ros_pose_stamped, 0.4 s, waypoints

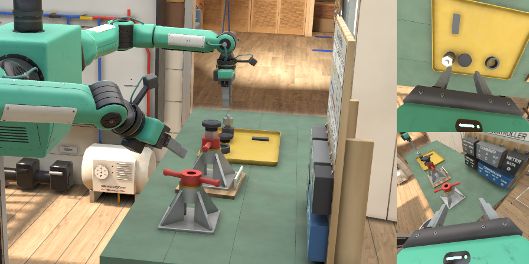R 446 -307 1135, 47 67 -58, 82 -57 0, 78. L 540 624 1015, 5 -2 -100, -9 -100 2, 56. Camera 615 -1631 1559, -7 96 -28, 100 9 3
right_pose: {position: {x: 0.4461, y: -0.3074, z: 1.1346}, orientation: {x: -0.788, y: -0.411, z: -0.406, w: 0.213}}
right_gripper: {position: 0.0781}
left_pose: {position: {x: 0.5402, y: 0.6239, z: 1.0147}, orientation: {x: 0.999, y: -0.045, z: 0.026, w: 0.010}}
left_gripper: {position: 0.0560}

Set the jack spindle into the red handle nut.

right_pose: {position: {x: 0.4461, y: -0.3073, z: 1.1348}, orientation: {x: -0.788, y: -0.411, z: -0.406, w: 0.213}}
left_pose: {position: {x: 0.5436, y: 0.6738, z: 0.9842}, orientation: {x: 1.000, y: -0.028, z: -0.005, w: 0.001}}
